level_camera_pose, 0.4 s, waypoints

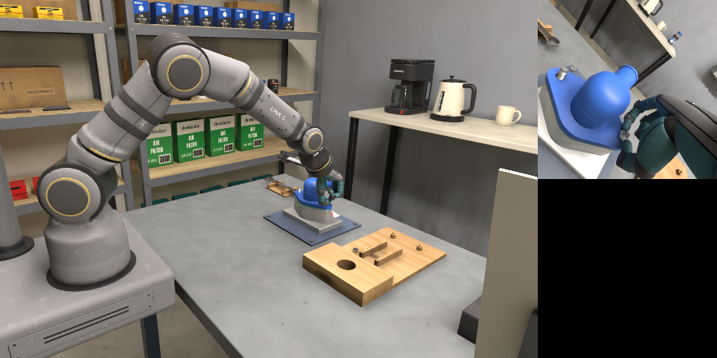R 155 375 854, 0 100 0, 79 0 61, 2, tips 9 29 90, 20 49 92, 5 38 63. Base. Camera 1266, 1 34 94, 100 -2 0
R539594464500600500579500561002t500500500i500500500m500500500 B500500500

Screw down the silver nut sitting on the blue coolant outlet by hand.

R539594464500600500579500561000t507500499i496499499
